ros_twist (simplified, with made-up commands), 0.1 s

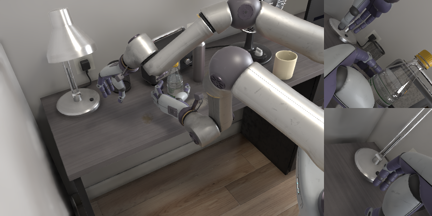R 756 -79 95, 8 1 -100, 97 -24 8, 44, tips 16 21 137, 25 82 138, 5 82 138, -15 82 134. L 569 -185 96, 18 -98 -6, -98 -18 0, 75, tips 17 -5 137, 27 -96 138, 6 -96 138, -16 -97 134. Camera 273 655 745, 29 -71 -64, -94 -33 -7

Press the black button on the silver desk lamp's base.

right_twist: {linear: {x: 0.000, y: 0.000, z: 0.000}, angular: {x: 0.00, y: 0.00, z: 0.00}}
right_gripper: {position: 0.044}
right_thumb: {thumb_x: 0.000, thumb_y: 0.000, thumb_z: 0.000}
right_index: {index_x: 0.000, index_y: 0.000, index_z: 0.000}
right_middle: {middle_x: 0.000, middle_y: 0.000, middle_z: 0.000}
right_ring: {ring_x: 0.000, ring_y: 0.000, ring_z: 0.000}
left_twist: {linear: {x: -0.025, y: 0.109, z: 0.005}, angular: {x: 0.00, y: 0.00, z: 0.00}}
left_gripper: {position: 0.080}
left_thumb: {thumb_x: 0.000, thumb_y: 0.000, thumb_z: 0.000}
left_index: {index_x: 0.000, index_y: 0.000, index_z: 0.000}
left_middle: {middle_x: 0.000, middle_y: 0.000, middle_z: 0.000}
left_ring: {ring_x: 0.000, ring_y: 0.000, ring_z: 0.000}
